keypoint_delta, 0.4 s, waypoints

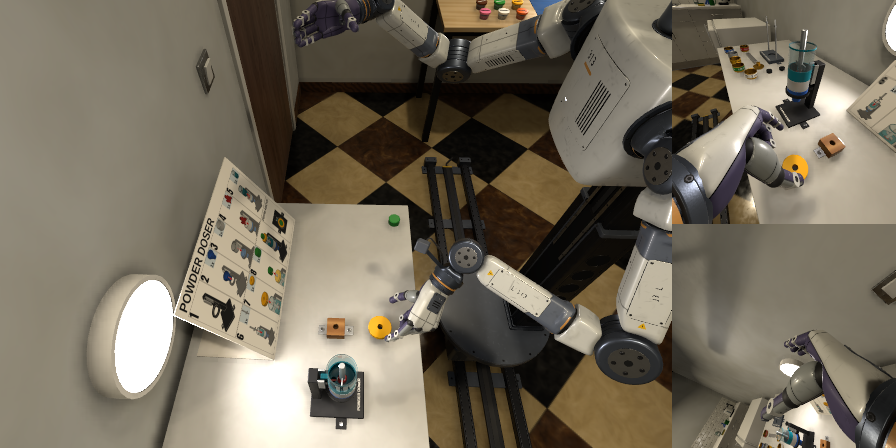R -29 392 779, -5 -10 -99, -100 0 5, 96, tips 15 -12 123, 21 106 124, 4 106 125, -13 107 122, -28 104 102. L 111 830 329, -59 80 12, 19 0 98, 53, tips 15 0 125, 15 -93 125, 6 -43 74, -10 -40 66, -22 -39 59. Camera 1734, -2 81 58, 100 2 0

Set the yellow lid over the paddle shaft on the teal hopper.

R500500500 L506547506501500506499501497t500500500i500500499m500500500r500500500l500500500
